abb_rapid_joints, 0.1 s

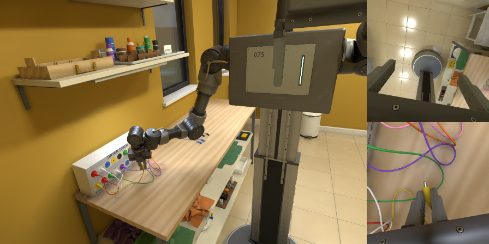R joints -5 20 28 97 30 -109 86, 282 -592 102, -16 -12 -98, -58 81 0, 12. L joints 138 -1 -133 65 -78 61 143, 573 128 642, 0 0 -100, 0 -100 0, 110. Torso joints 932. Base. Camera 942 118 717, -78 -51 -38, -52 85 -8
T_ROB_R: MoveAbsJ [-5.3,19.9,28.2,96.6,30.2,-108.9,86.3], vmax, fine, tool0;
T_ROB_R: g_MoveTo 11.6;
T_ROB_L: MoveAbsJ [138.4,-0.6,-133.0,65.3,-77.7,60.6,143.0], vmax, fine, tool0;
T_ROB_L: g_MoveTo 110.0;
Set_torso [931.5];
Set_base [0.0,0.0,0.0];

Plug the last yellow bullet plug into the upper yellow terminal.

T_ROB_R: MoveAbsJ [-2.4,20.6,33.8,96.6,23.1,-107.4,68.0], vmax, fine, tool0;
T_ROB_R: g_MoveTo 0.3;
